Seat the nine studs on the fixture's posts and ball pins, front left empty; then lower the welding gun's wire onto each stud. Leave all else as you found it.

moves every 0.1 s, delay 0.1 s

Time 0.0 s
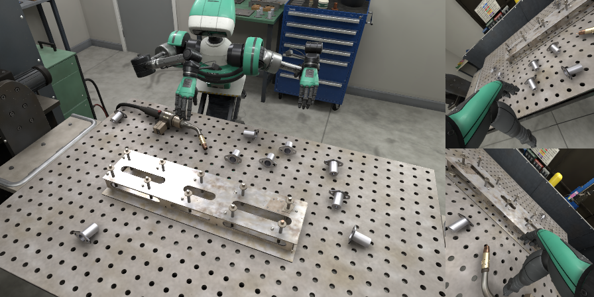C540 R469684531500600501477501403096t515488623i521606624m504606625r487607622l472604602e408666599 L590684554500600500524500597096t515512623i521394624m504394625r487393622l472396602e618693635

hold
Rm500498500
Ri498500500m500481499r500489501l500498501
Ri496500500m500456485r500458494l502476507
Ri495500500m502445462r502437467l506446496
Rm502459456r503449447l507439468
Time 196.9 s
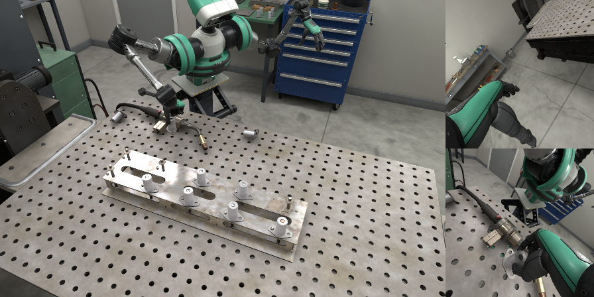C540 R445697533487599504524499597014t514528624i515569625m506545563r490543556l478542551e401622566 L623671672501600500432501573096t515512623i521394624m504394625r487393622l472396602e579695722

R501489475499518502500
R501489473499519501500
R500489472498520501500
R500488472498520502500
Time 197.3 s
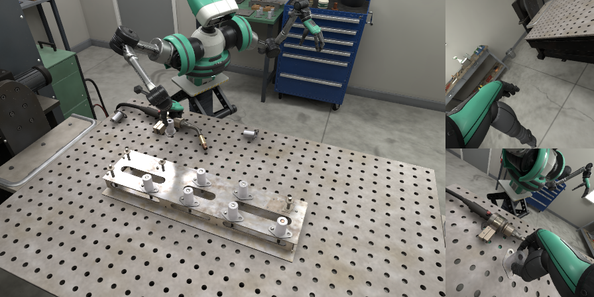C540 R446692521486599506551501586014t515528624i515569625m506545563r490543556l478542551e404623563 L623671672501600500432501573096t515512623i521394624m504394625r487393622l472396602e579695722

R500488473499519502500
R501488474499519502500
R501489474498519502500
R500488473498519502500
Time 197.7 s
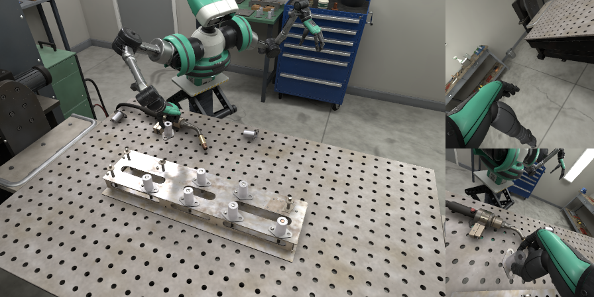C540 R446688511485599509570504571014t515528624i515569625m506545563r490543556l478542551e406623561 L623671672501600500432501573096t515512623i521394624m504394625r487393622l472396602e579695722

R500488472498519502500
R500488472498520502500
R500488472498520502500
R500488473498519502500
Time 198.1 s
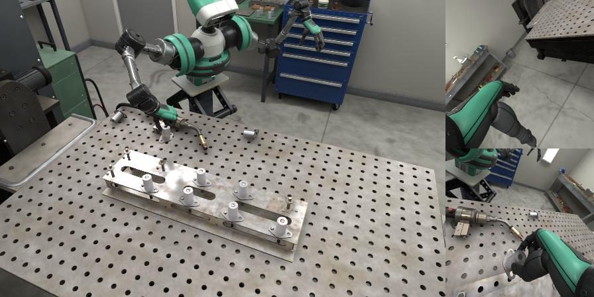C540 R446683500485598511587508549014t515528624i515569625m506545563r490543556l478542551e410623558 L623671672501600500432501573096t515512623i521394624m504394625r487393622l472396602e579695722

R500488474498519502500
R500489474498519501500
R500489475498519501500
R500492478498519501500
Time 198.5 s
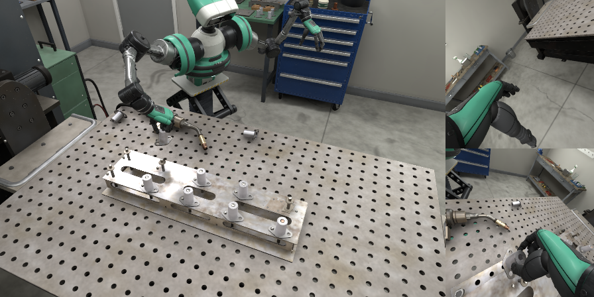C540 R446679489486598513597510523014t515528624i515569625m506545563r490543556l478542551e415624555 L623671672501600500432501573096t515512623i521394624m504394625r487393622l472396602e579695722

R499494482498519500500
R498498486498520499500
R498499489498520498500
R498501491497519498500
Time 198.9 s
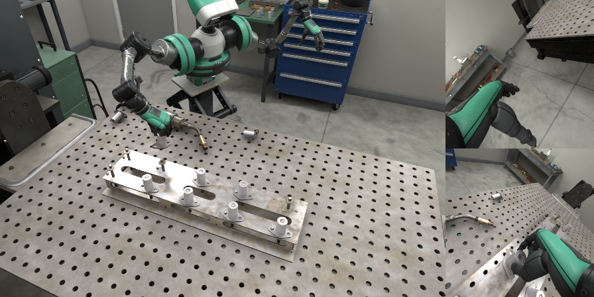C540 R446677482491598515599510495014t515528624i515569625m506545563r490543556l478542551e416625554 L623671672501600500432501573096t515512623i521394624m504394625r487393622l472396602e579695722

R499501492497519498500
R499500492498519498500
R499499492498518498500
R498500491497519498500
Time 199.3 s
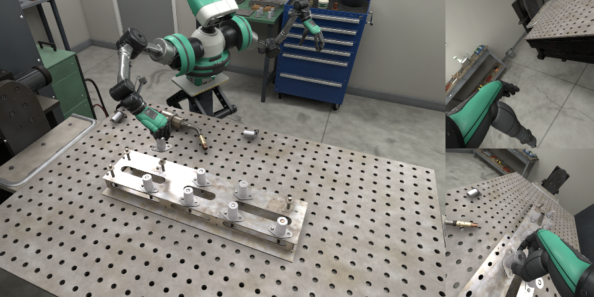C540 R445678478497599514595507468014t515528624i515569625m506545563r490543556l478542551e412622557 L623671672501600500432501573096t515512623i521394624m504394625r487393622l472396602e579695722

R498500491497519498500
R499500491497519498500
R499500491497519498500
R499501492497519498500
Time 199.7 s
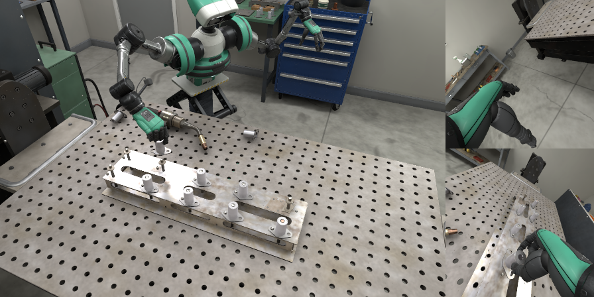C540 R445678474503599510583503444014t515528624i515569625m506545563r490543556l478542551e410619561 L623671672501600500432501573096t515512623i521394624m504394625r487393622l472396602e579695722

R499502493498518498500
R499507494498514498500
R499513496499509499500
R499517498
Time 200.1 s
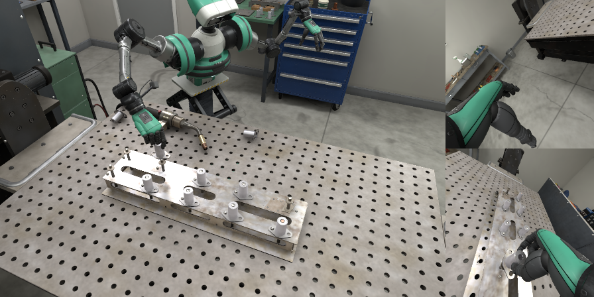C540 R445681471508600506568499426014t515528624i515569625m506545563r490543556l478542551e410616564 L623671672501600500432501573096t515512623i521394624m504394625r487393622l472396602e579695722

R500516499500502500500
R500510500
hold
hold
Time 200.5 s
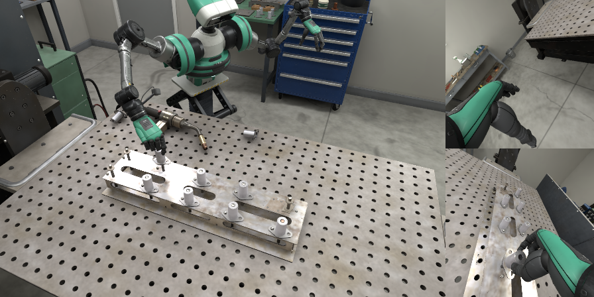C540 R445686471508599506566499425014t515528624i515569625m506545563r490543556l478542551e409617564 L623671672501600500432501573096t515512623i521394624m504394625r487393622l472396602e579695722

hold
hold
hold
R500499501
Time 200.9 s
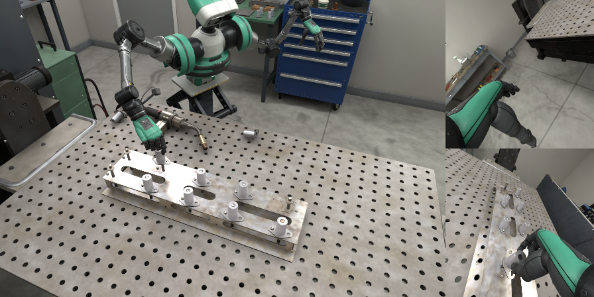C540 R445686471508599506566499425014t515528624i515569625m506545563r490543556l478542551e409617564 L623671672501600500432501573096t515512623i521394624m504394625r487393622l472396602e579695722

hold
hold
hold
R500499502499500501500
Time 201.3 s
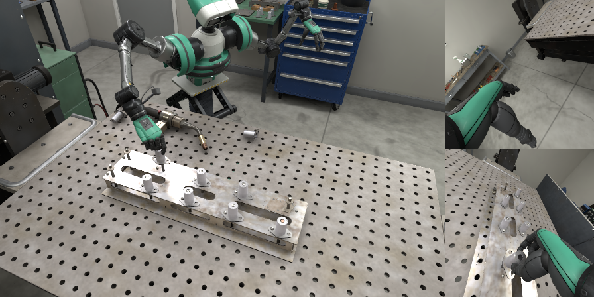C540 R445686471508599506566499425014t515528624i515569625m506545563r490543556l478542551e409617564 L623671672501600500432501573096t515512623i521394624m504394625r487393622l472396602e579695722

R501499503499500502500
R502499504499501502500
R502500503
R501500502
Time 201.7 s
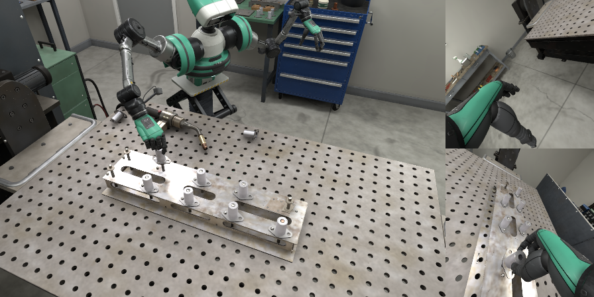C540 R445686472506600505565500424014t515528624i515569625m506545563r490543556l478542551e410615565 L623671672501600500432501573096t515512623i521394624m504394625r487393622l472396602e579695722

hold
hold
hold
R501499500500500501500
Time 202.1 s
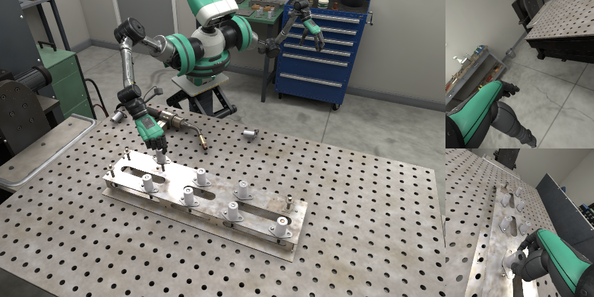C540 R445687472506600505565500424014t515528624i515569625m506545563r490543556l478542551e410615565 L623671672501600500432501573096t515512623i521394624m504394625r487393622l472396602e579695722

R501501500499500502500
R501505500499500502500t503517495
R500509501
R500514501
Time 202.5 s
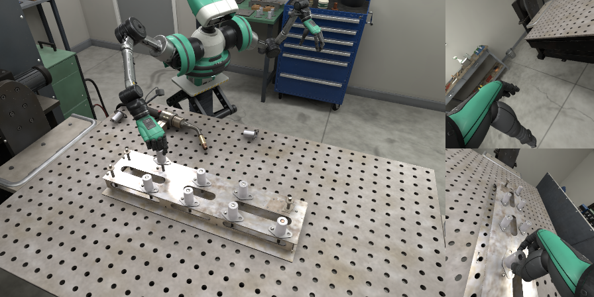C540 R445688472504600504565500424014t516528624i515569625m506545563r490543556l478542551e411614565 L623671672501600500432501573096t515512623i521394624m504394625r487393622l472396602e579695722

R500517500
R500518500
R500515500
R500508500
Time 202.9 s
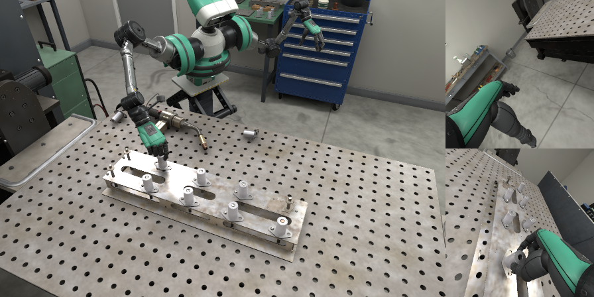C540 R445696472504600504565501424014t517528624i516569625m506545563r490543556l478542551e410617563 L623671672501600500432501573096t515512623i521394624m504394625r487393622l472396602e579695722

R500502501
hold
hold
R500499500500499501500
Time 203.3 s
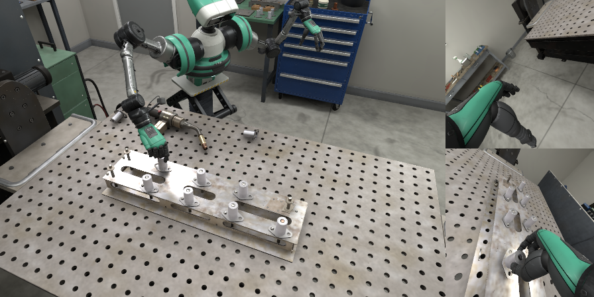C540 R445697472504600504565501424014t517528624i516569625m506545563r490543556l478542551e409618563 L623671672501600500432501573096t515512623i521394624m504394625r487393622l472396602e579695722

R500500500500498501500
R500501500500498500500
R499503500500498500500t500517495
R499505500
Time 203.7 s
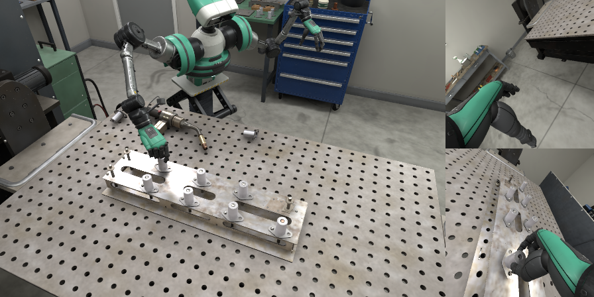C540 R445697472503600504567501425014t517528624i516569625m506545563r490543556l478542551e409618562 L623671672501600500432501573096t515512623i521394624m504394625r487393622l472396602e579695722

R500507500
R500507500
R500506501
hold
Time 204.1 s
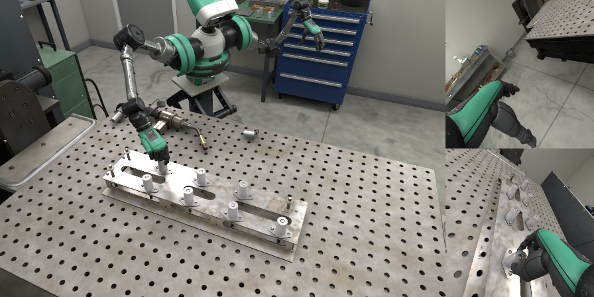C540 R445700472503600504567501426014t516528624i516569625m506545563r490543556l478542551e409620561 L623671672501600500432501573096t515512623i521394624m504394625r487393622l472396602e579695722

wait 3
Rt501509498i501492498
Rt500501500i500500501
R500499500t500499500i500501500
Rt500498500i500501500
R500499499t500498500i500501500
R500497499t500497500i500502500
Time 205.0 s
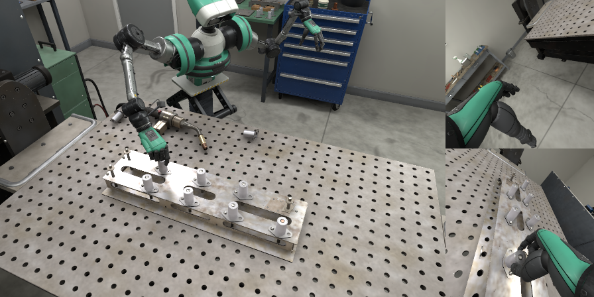C540 R445701472503600504567501426017t515526625i515572626m506545563r490543556l478542551e409620561 L623671672501600500432501573096t515512623i521394624m504394625r487393622l472396602e579695722

R500489500t500489500i500508500m500499504r500498504l501498502
R500479501t500488500m500499506r500499503l500499503
R500472501499499500500t500492500i500505500m500500506r500498507l501498505
R500469502498498499500m500500506l500499504
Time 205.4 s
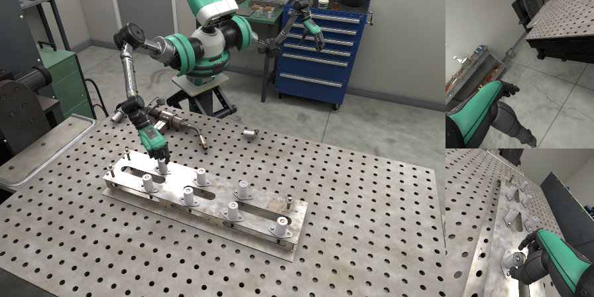C540 R445696472503600504567501426029t515517625i515578626m506544566r490542559l478541553e409618562 L623671672501600500432501573096t515512623i521394624m504394625r487393622l472396602e579695722

R501474507497495498500m500500506r500500504
R501482512495491496500r500500502l500500502
R501490517492487495500r500500502
R502495519490485494500l500500502
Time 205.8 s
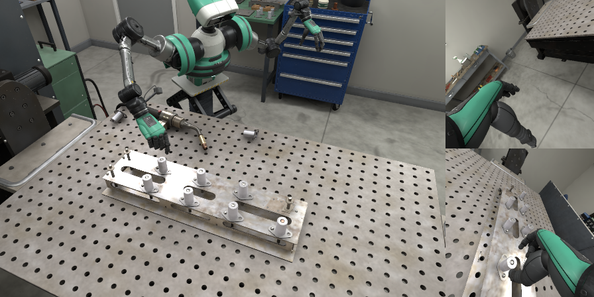C540 R446686474505600499572496431032t515514625i515579626m506544573r490541564l478540557e406615567 L623671672501600500432501573096t515512623i521394624m504394625r487393622l472396602e579695722

R503497520490485494500r500500502
R503497520491485494500
R503497520490484494500
R503497520490484493500l501499501
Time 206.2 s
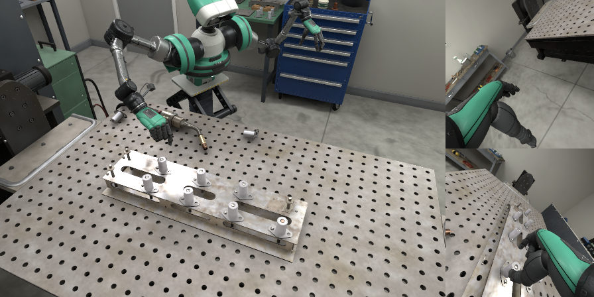C540 R447684482515598487584480449032t515514625i515579626m506544574r490541566l478540559e394620575 L623671672501600500432501573096t515512623i521394624m504394625r487393622l472396602e579695722

R502497520490484493500
R502497520491485494500
R503498520491485494500
R503498520490484494500
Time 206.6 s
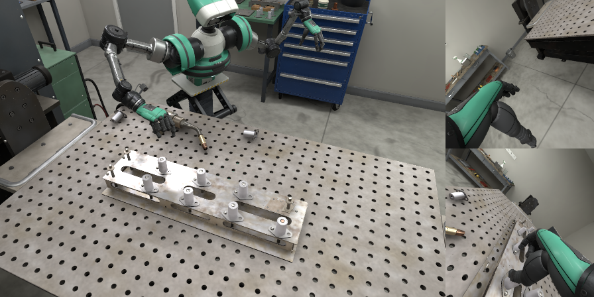C540 R448683490528593477590466473032t515514625i515579626m506544574r490541566l479539560e385628581 L623671672501600500432501573096t515512623i521394624m504394625r487393622l472396602e579695722

R502497519490484494500
R502498520490484494500
R507500521490484495500
R514501522490484496500
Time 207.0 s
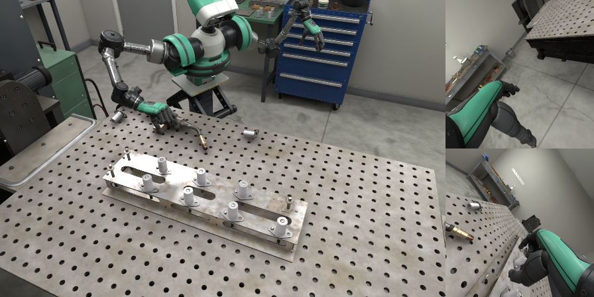C540 R450682498541586471590456499032t515514625i515579626m506544574r490541566l479539560e380635585 L623671672501600500432501573096t515512623i521394624m504394625r487393622l472396602e579695722

R527505524491484498500
R538509527490484500500
R545512529489483502500
R546512530489483502500
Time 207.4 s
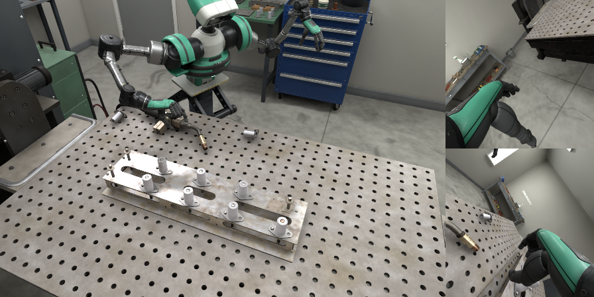C540 R460683508551581470586455526032t515514625i515579626m506544574r490541566l479539560e379638585 L623671672501600500432501573096t515512623i521394624m504394625r487393622l472396602e579695722

R545512530490484502500e504510485
R545512529490484502500
R545511529489484502500
R546512530489484502500
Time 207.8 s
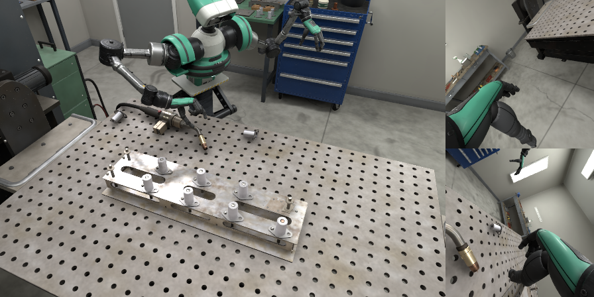C540 R482689521556577470577466554032t515514625i515579626m506544574r490541566l479539560e382643576 L623671672501600500432501573096t515512623i521394624m504394625r487393622l472396602e579695722

R546511530489484502500
R545512529490484501500
R545512529490484501500
R546511529489484502500
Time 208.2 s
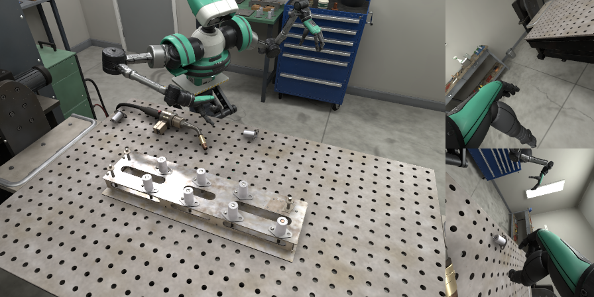C540 R498694532559575471565476572032t515514625i515579626m506544574r490541566l479539560e386648568 L623671672501600500432501573096t515512623i521394624m504394625r487393622l472396602e579695722

R547511530489483502500
R545513528490484501500
R538519521492488501500
R529525513494492501500e528529484
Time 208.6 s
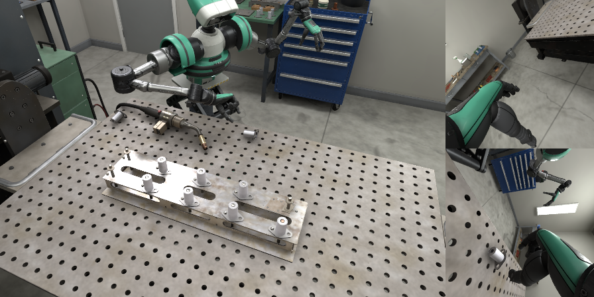C540 R518699544564573475546490588032t515514625i515579626m506544574r490541567l479539560e398664555 L623671672501600500432501573096t515512623i521394624m504394625r487393622l472396602e579695722

R519528505
R511526500
R504516499
R501506500
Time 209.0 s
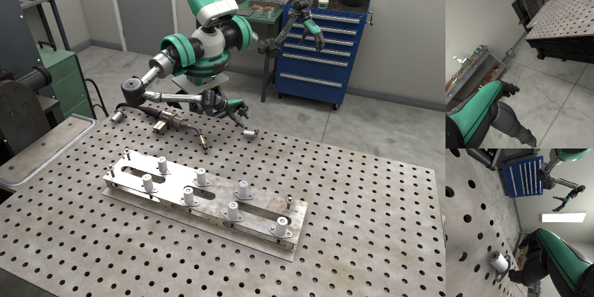C540 R527710546565572476540495592032t515514625i515579626m506544574r490541567l479539560e407674550 L623671672501600500432501573096t515512623i521394624m504394625r487393622l472396602e579695722

R500500500499500500500
hold
hold
R500506499
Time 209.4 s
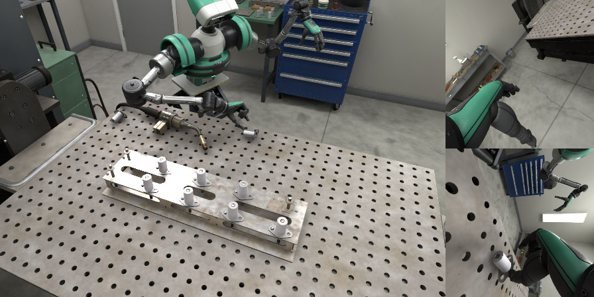C540 R527711546565572475540496592032t515514625i515579626m506544574r490541567l479539560e407674550 L623671672501600500432501573096t515512623i521394624m504394625r487393622l472396602e579695722

R501513497499500501500
R502519496498500501500
R503519495498500501500t500503500i500497500
R503518496499501501500t500505500i500495500
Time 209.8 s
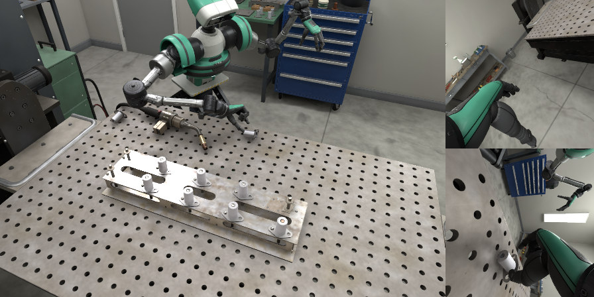C540 R528716545564572474540497592032t515514625i515579626m506544574r490541567l479539560e408676550 L623671672501600500432501573096t515512623i521394624m504394625r487393622l472396602e579695722

R504515497499501501500t500505500i500495500
R504511498t500505500i500494500
R503508499t500505500i500494500
Rt500504500i500494500
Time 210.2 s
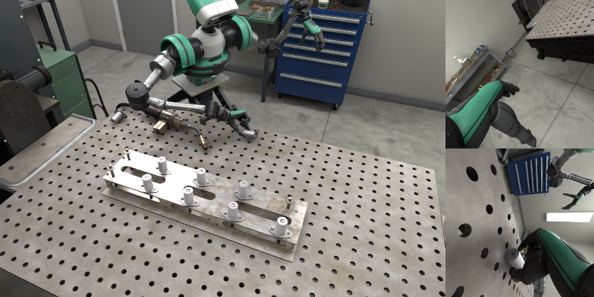C540 R530722544563573473540499591023t515520625i515573626m506544574r490541567l479539560e411679549 L623671672501600500432501573096t515512623i521394624m504394625r487393622l472396602e579695722

Rt500505500i500497500
Rt500505500i500500499
R500500500t500505500
Rt500506498i500492498r500500499
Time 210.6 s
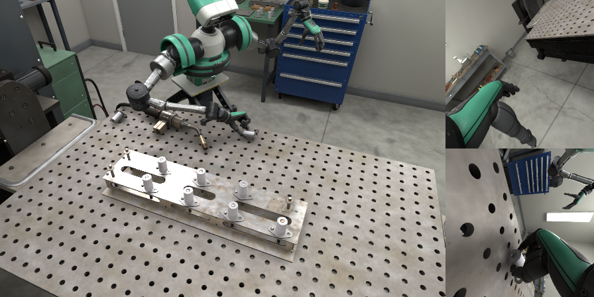C540 R530723544563573473540499591018t515524625i515570626m506544574r490541567l479539560e411679549 L623671672501600500432501573096t515512623i521394624m504394625r487393622l472396602e579695722

Rt501513496i502482496m500500497r500500497l500500498
R500499500t501514496i502481496l501500497
R500498499t501515496m500500497r500500497
R500497499t501516496m500500497r499500497l501500497
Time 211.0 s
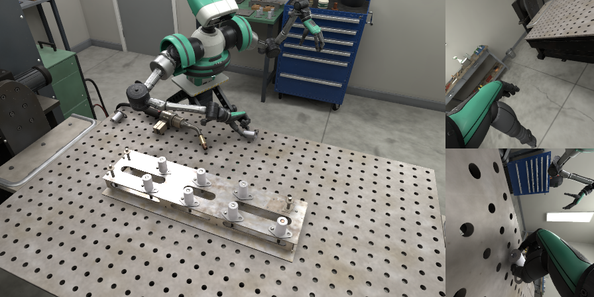C540 R530723544563573473540499591015t515526624i515568625m506544572r491541564l479539558e411679549 L623671672501600500432501573096t515512623i521394624m504394625r487393622l472396602e579695722

R501494498503502502500t501517495i502483495m500500497
R502491498506505505500t502518495m500500497r500500497l500500497
R502488497509507508500i503482495m500500497r500500497
R502487497511508510500t501519495m500500497l500500498
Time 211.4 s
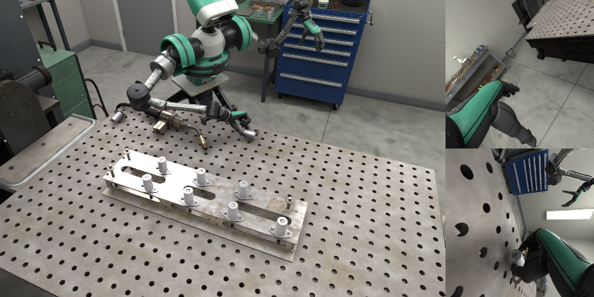C540 R530721543560576474543497590015t515526624i515567625m507544568r490540561l479539555e412679549 L623671672501600500432501573096t515512623i521394624m504394625r487393622l472396602e579695722

R502488495512509511500t501521493i504479493m500500497r500501497l500501498
R503490495513509511500t501524492i504476491m500500497
R503491495513509510500t501527491i504473490m500501498
R503491495512509510500r500501499l500501499
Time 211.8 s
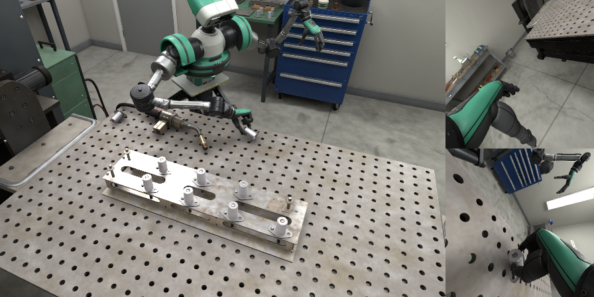C540 R530717541545587482555489583014t516526624i516567625m507544564r490541558l479540552e417679546 L623671672501600500432501573096t515512623i521394624m504394625r487393622l472396602e579695722

R502491495512509511500m500501499
R502492495512509511500t502528490r499501499l500501499
R502494495512509510500
R503496495512509510500
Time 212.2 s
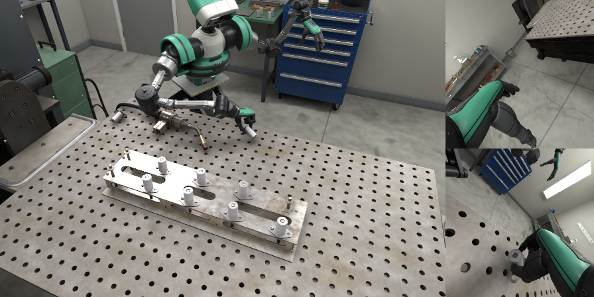C540 R531714539528596495568484571015t516526624i515567625m507545563r490542557l478541551e424679544 L623671672501600500432501573096t515512623i521394624m504394625r487393622l472396602e579695722

R503496495512509511500
R502496494512509511500
R502496494512509511500
R502496495512509511500
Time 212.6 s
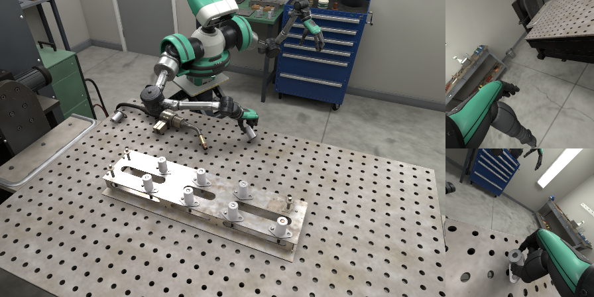C540 R531713538515599508578484560015t516526624i515567625m507545562r490542556l478541551e429679543 L623671672501600500432501573096t515512623i521394624m504394625r487393622l472396602e579695722

R502497495512509511500
R502498495512509510500
R502500494512509510500
R502501494512509510500
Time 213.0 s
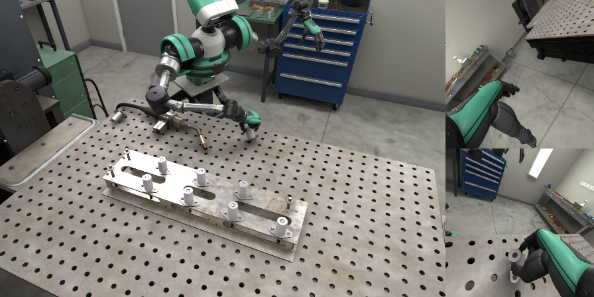C540 R532712536502597524587487547015t516526624i515567625m507545562r490542556l478541551e435678541 L623671672501600500432501573096t515512623i521394624m504394625r487393622l472396602e579695722

R502502494512509511500
R501503495511509511500
R501504495510508509500
R501506496509507508500
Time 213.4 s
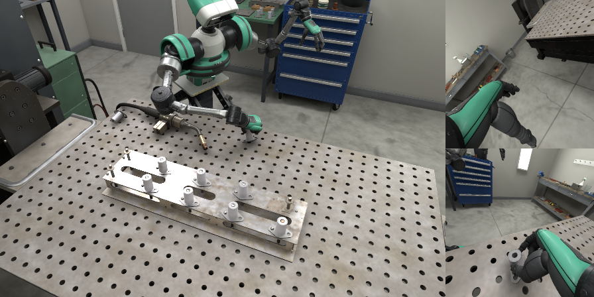C540 R532713535492591541594493534015t515526624i515567625m507545562r490542556l478541551e440679541 L623671672501600500432501573096t515512623i521394624m504394625r487393622l472396602e579695722

R501507497507505506500
R500507498505503504500t501521493i504479493r500501499l500501500
R500505499503502502500t500507498i501493498r500501500l500501500
R500504500t500499500i499500500r500499500l500499500
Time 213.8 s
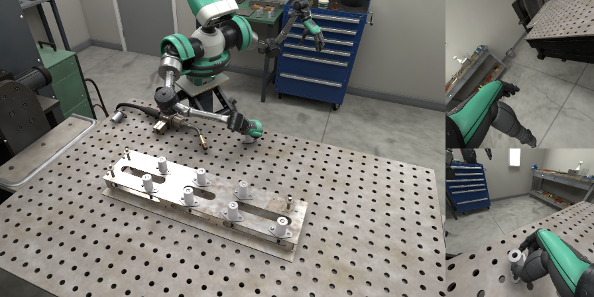C540 R532715533488585552597498526015t515526624i515567625m507545562r490542556l478541551e444679541 L623671672501600500432501573096t515512623i521394624m504394625r487393622l472396602e579695722

Rt500499500i499501500r500499500l500499500
Rt500499500i500502500
Rt500499500i500502500
Rt500495500i500506500m500499502r500500502l501500501
Rt500488500i500510500m500499506r500499504l501498503
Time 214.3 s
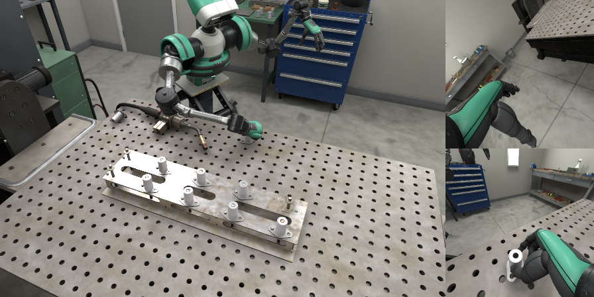C540 R532716533487584553597499525019t515523624i515570625m507545562r490542556l478541551e444680541 L623671672501600500432501573096t515512623i521394624m504394625r487393622l472396602e579695722

Rt500491500r500499503l501499505
Rt500495500m500500506r500499506l500499503
Rm500500506l500500502
R500499500497500500500r500500504l500500502
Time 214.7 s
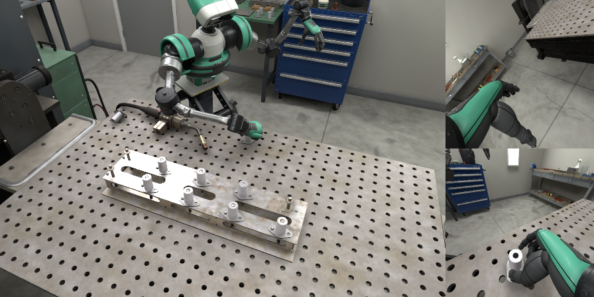C540 R532716533487584553597499525033t515514624i515579625m507544569r490540561l478539555e444680541 L623671672501600500432501573096t515512623i521394624m504394625r487393622l472396602e579695722

R500497500494500499500m500500503r500500502l501500502
R500495501490500497500r500500502
R499493501487500496500l501500502
R499492501485500496500
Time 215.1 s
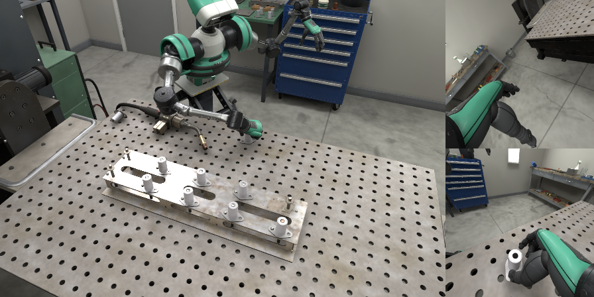C540 R532716533489588546597499525033t515514624i515580625m507544574r490540565l479539557e442679541 L623671672501600500432501573096t515512623i521394624m504394625r487393622l472396602e579695722

R500493501484500496500l500500502
R500494501485500496500
R500495500488500497500
R500496500492500498500
